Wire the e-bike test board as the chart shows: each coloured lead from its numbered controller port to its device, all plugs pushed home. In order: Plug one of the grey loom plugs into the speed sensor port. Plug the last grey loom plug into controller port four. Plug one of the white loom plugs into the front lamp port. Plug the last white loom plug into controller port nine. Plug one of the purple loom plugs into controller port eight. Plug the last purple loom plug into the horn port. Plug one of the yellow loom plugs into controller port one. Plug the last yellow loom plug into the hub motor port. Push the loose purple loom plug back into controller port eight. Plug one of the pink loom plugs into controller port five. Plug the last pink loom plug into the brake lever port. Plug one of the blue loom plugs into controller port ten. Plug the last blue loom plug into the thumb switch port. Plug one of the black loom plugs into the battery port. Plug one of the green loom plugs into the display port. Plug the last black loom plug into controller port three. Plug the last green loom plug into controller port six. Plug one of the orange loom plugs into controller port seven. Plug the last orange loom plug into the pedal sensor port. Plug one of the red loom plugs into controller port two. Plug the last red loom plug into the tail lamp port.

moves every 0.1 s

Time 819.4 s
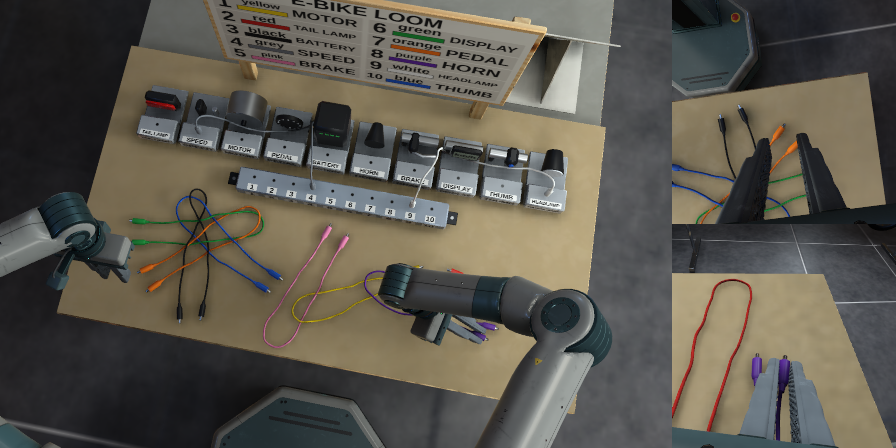C577 R573860272564570469456500410012e590760265 L392824297497598483402501519029e327740259

R471461546516526524500e526468481
R470472549518527524500
R469480550520527523500
R469486549522527522500
R470489548524527521500
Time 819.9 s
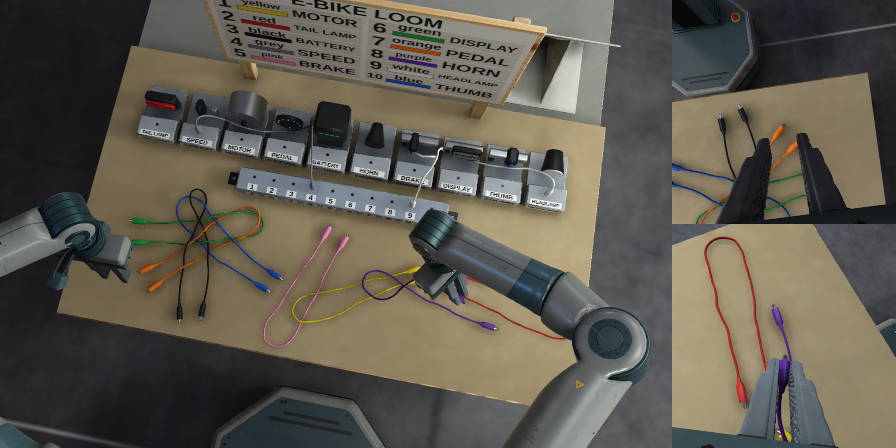C577 R560849292526592472426501432012e600751257 L392824297497598483402501519029e327740259

R470491547526527519500
R471492547527527517500e517501484
R470492547528527514500e514503487
R469491547529527512500e509504491
R468491548530528510500e502506498
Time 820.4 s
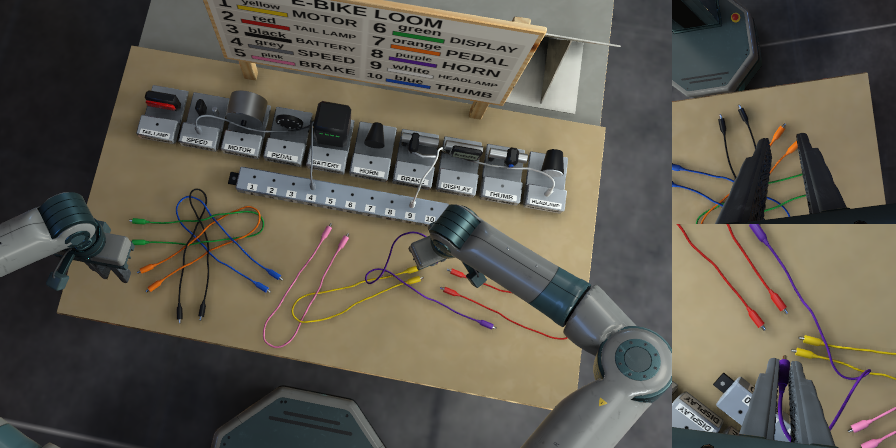C577 R548845311499600504406501465012e607751251 L392824297497598483402501519029e327740259

R467492549531528508500
R466492552532527505500
R464494555532527503500
R464504557531526501500
R467516556529524499500
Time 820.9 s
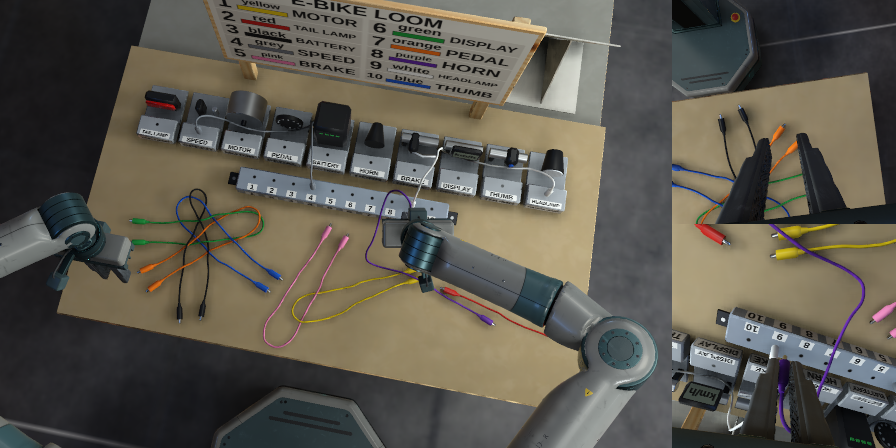C577 R535843333502589545400501503012e601756257 L392824297497598483402501519029e327741258

R476531542522517499500
R487541526e472543516
R496541510507504499500e483534507
R500534502
R500523498
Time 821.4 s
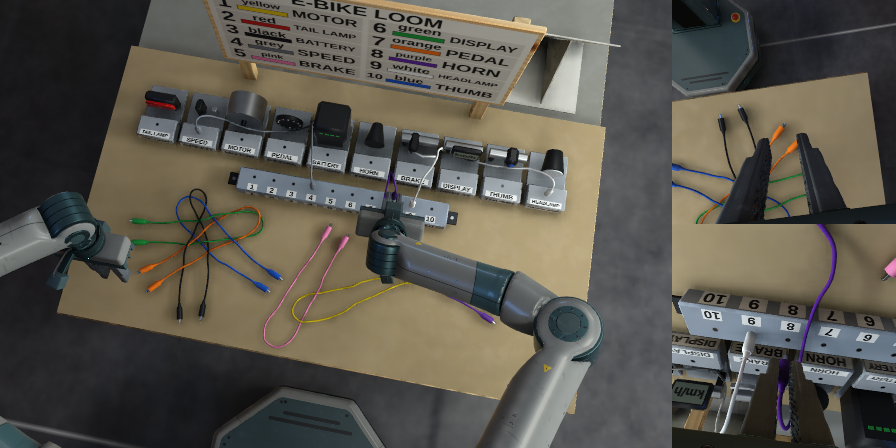C577 R529857344512579560402500519012e590771264 L392824297497598483402501519029e327740259

hold
hold
hold
hold
hold
R501501499
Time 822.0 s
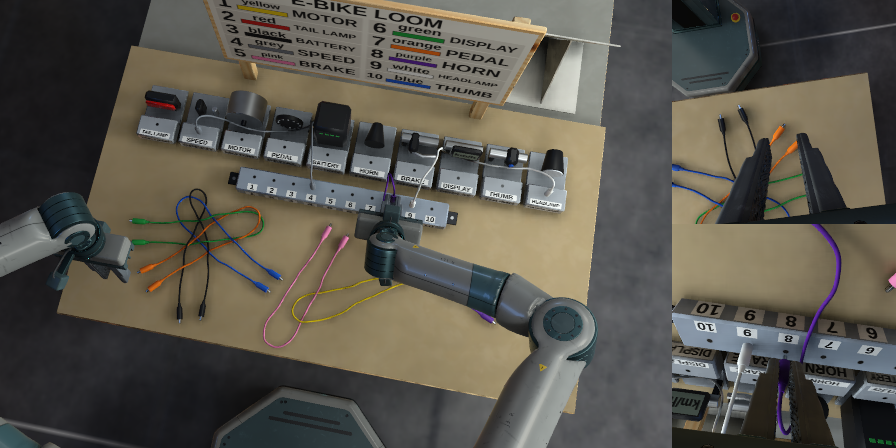C577 R529860344512579560402500519012e589773264 L392824297497598483402501519029e327740259

R501503499500500501500
R501506499
R501508499
R500512498
R501515498
